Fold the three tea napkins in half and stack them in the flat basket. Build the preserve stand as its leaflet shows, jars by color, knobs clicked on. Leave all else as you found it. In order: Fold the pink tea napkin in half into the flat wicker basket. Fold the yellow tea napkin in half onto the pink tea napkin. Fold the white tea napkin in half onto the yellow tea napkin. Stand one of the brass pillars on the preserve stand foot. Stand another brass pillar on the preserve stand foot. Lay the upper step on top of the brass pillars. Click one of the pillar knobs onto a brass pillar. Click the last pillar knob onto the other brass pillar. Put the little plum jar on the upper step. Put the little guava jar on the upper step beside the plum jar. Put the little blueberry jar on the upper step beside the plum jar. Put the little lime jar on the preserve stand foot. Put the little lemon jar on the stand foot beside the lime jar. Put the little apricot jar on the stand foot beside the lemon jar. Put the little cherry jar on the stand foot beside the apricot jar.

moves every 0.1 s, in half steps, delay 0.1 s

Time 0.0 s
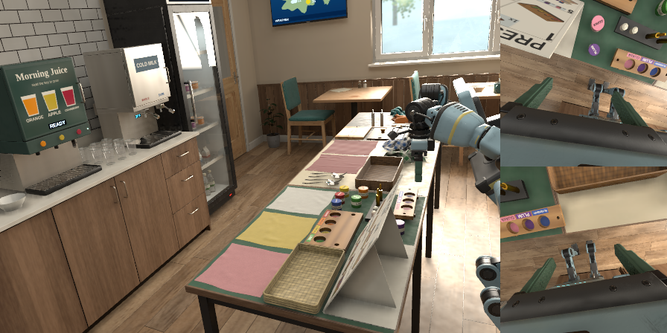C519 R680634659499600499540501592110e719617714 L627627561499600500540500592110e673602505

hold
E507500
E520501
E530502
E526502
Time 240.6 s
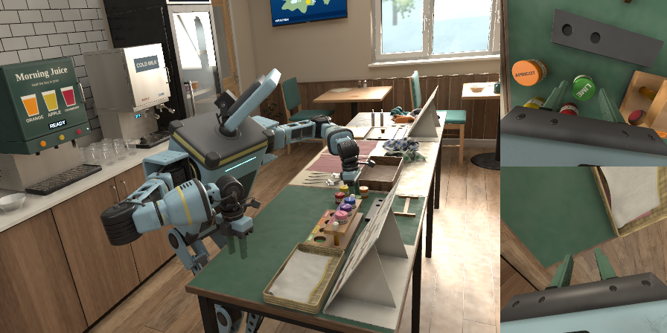C519 R472658515500600500574500432041e398612497 L594680636512599493453500412056e574617714

L498514500
hold
hold
L500500500
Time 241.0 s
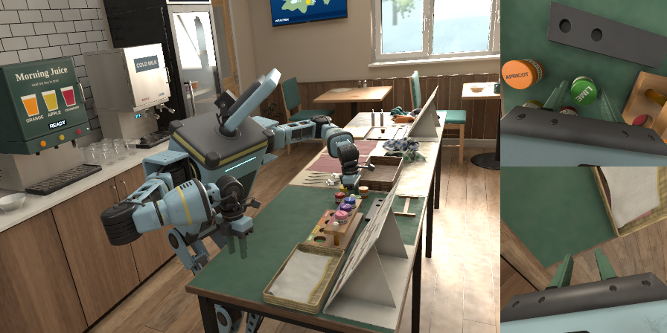C519 R472658515500600500574500432041e398612497 L594683636512599493453500412056e574617714

L500500500500500500494
hold
L500500500500500500494
hold
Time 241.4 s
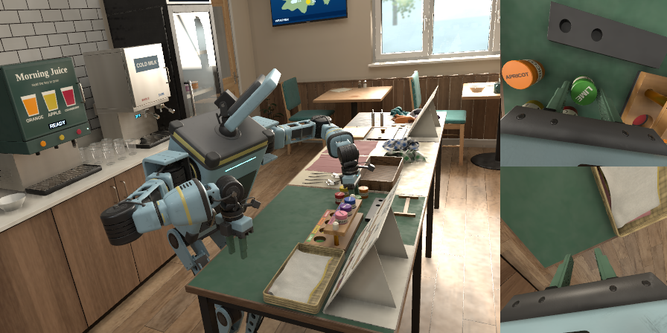C519 R472658515500600500574500432041e398612497 L594683636512599493453500412044e574617714

L500500500500500500494
hold
L500500500500500500494
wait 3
L498476500
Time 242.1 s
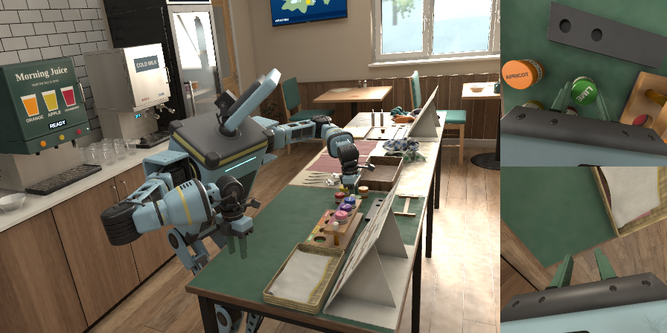C519 R472658515500600500574500432041e398612497 L594683636512599493453499412040e574617714

L496452499
L485436494
L468434490
L443454484
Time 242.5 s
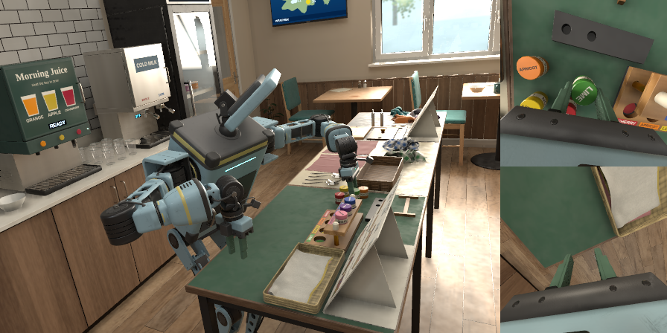C519 R472658515500600500574500432041e398612497 L590670634512599493453499412040e574615715

L422478474
L414492465
L417498455
L429500439e536498420
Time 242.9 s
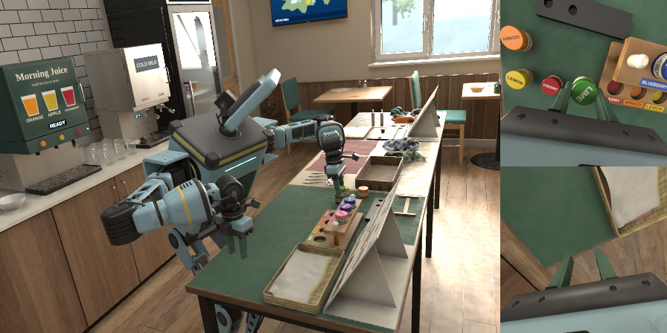C519 R472658515500600500574500432041e398612497 L573667627512599493453500412040e578616707

L441500423e538496398
L450500414500500500500
L452500412
L452498412500500500500
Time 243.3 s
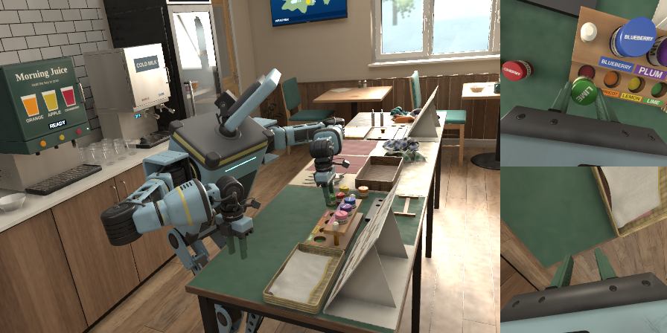C519 R472658515500600500574500432041e398612497 L561667609512599493453500412040e586616682

L452500412
L453500410e499498387
L454500411e489494390
L452498412e481498394
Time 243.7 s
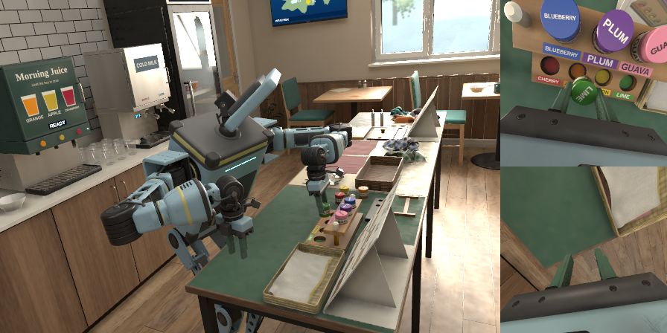C519 R472658515500600500574500432041e398612497 L550668589512599494453500412040e585616657

L454500413e476502402
L467508420e475504419
L482514430
L493516447
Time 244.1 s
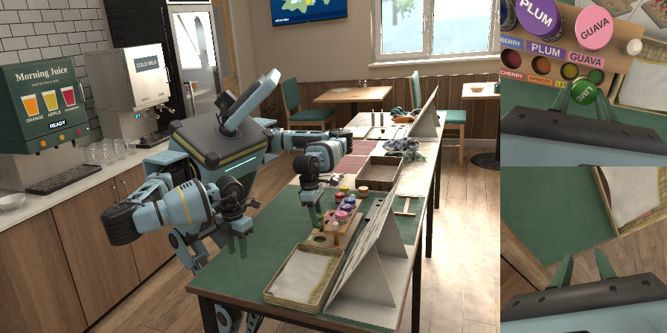C519 R472658515500600500574500432041e398612497 L543669571512599494453500412040e580617638

L499514464
L502506482
hold
hold
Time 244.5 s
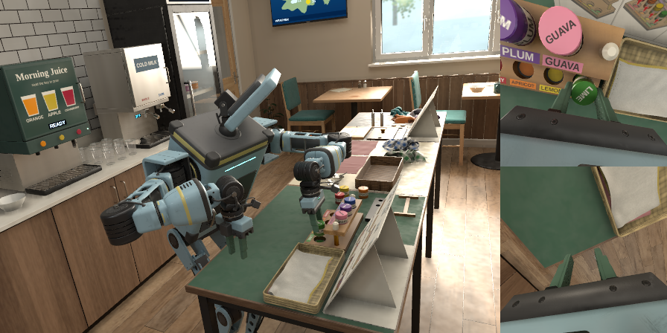C519 R472658515500600500574500432041e398612497 L543671566512599493453500412040e578618634

hold
L500512502
L500522502
L500522502
L500518502
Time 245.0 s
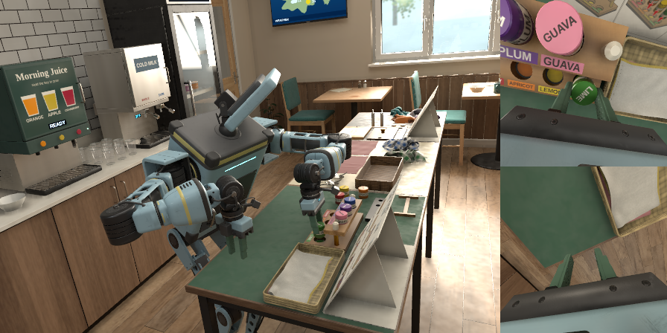C519 R472658515500600500574500432041e398612497 L543674566512599494453500412040e578620634

L500516502
L498516500
L500516500
L500514500
